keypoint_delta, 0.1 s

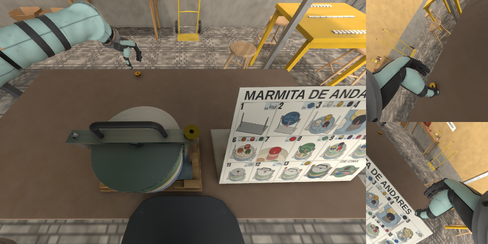R 412 98 181, 0 100 -1, -17 0 99, 42, tips 13 12 105, 17 66 105, 3 67 105. L -207 324 485, 0 100 -1, -41 -1 -91, 46, tips 13 -10 105, 18 -68 105, 3 -69 105. Base. Head 0 43. Camera 435, 0 86 50, 100 0 0

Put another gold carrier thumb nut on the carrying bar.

R500500500501500495500500504t500499500i500500500 L486519527508500495493499510t500500500i500500500 B500500500
